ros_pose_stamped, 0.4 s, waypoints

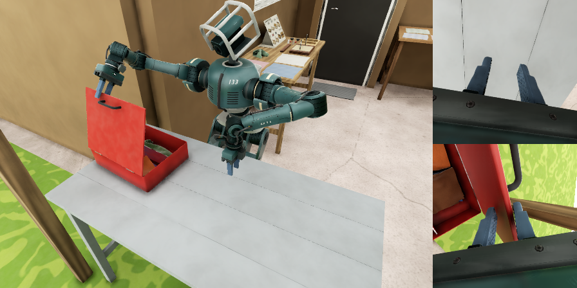R 572 -317 364, 69 2 -72, 72 -1 69, 26. L 433 247 119, 0 -1 -100, -100 -1 0, 40. Base. Camera 1108 624 833, -66 -45 -60, -55 84 -2
right_pose: {position: {x: 0.5719, y: -0.3167, z: 0.3635}, orientation: {x: 0.657, y: 0.656, z: 0.272, w: 0.254}}
right_gripper: {position: 0.0263}
left_pose: {position: {x: 0.4332, y: 0.2465, z: 0.1187}, orientation: {x: 0.711, y: -0.703, z: 0.001, w: 0.004}}
left_gripper: {position: 0.0402}
base: {forward: 0.0000, left: 0.0000, turn_left: 0.000}

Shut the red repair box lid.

right_pose: {position: {x: 0.5263, y: -0.3174, z: 0.3446}, orientation: {x: 0.642, y: 0.663, z: 0.303, w: 0.238}}
right_gripper: {position: 0.0233}
left_pose: {position: {x: 0.4329, y: 0.2464, z: 0.1186}, orientation: {x: 0.706, y: -0.708, z: 0.005, w: 0.006}}
base: {forward: -0.0001, left: -0.0002, turn_left: 0.000}
